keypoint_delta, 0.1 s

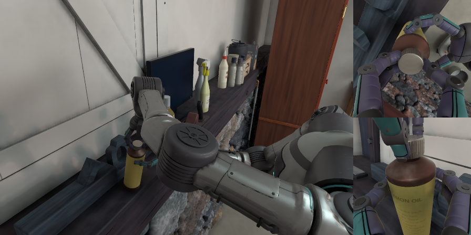R -107 373 556, -97 -11 -20, -17 -22 96, 43, tips 0 -27 96, 8 27 96, -8 26 96. L -101 334 546, -20 96 19, 98 19 4, 19, tips 0 14 95, 8 -16 96, -8 -15 96. Camera 509, 0 42 91, 100 -1 0

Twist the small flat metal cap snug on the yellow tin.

R500501500498498514503504485t500531489i500472490m500472491 L501499501484499495515503506t500473483i500524489m500522489
